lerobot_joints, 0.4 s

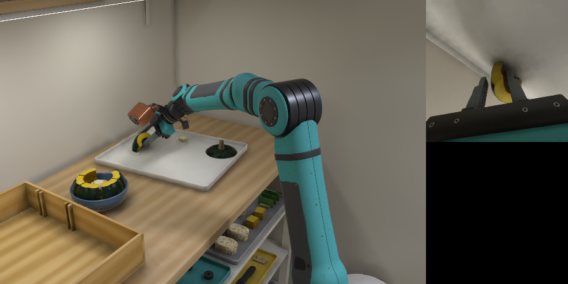R joints 17 16 93 48 49 -124, 907 -125 38, 59 41 -69, -80 27 -53, 37. Base. Camera -240 724 668, 63 -66 -42, -72 -69 1
{"j1.pos": 16.9, "j2.pos": 16.3, "j3.pos": 93.2, "j4.pos": 48.4, "j5.pos": 48.8, "j6.pos": -124.5, "grip.pos": 34, "forward.pos": 0.0, "left.pos": 0.0, "turn_left.pos": 0.0}

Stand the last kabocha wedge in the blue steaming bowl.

{"j1.pos": 16.9, "j2.pos": 16.4, "j3.pos": 93.2, "j4.pos": 48.4, "j5.pos": 48.8, "j6.pos": -124.5, "grip.pos": 0, "forward.pos": -0.1, "left.pos": 0.0, "turn_left.pos": 0.0}
